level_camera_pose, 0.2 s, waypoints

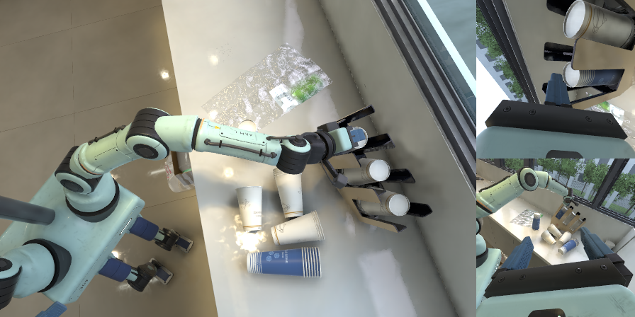R -387 612 -90, 71 16 69, 68 -43 -60, 94. L 220 724 327, 77 51 40, -59 80 11, 0. Camera 1009, -10 93 36, 99 10 0
R403653228571516569568457440094 L555681332577551540441580511000

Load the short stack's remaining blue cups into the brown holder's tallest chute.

L554679331577551539441580510000
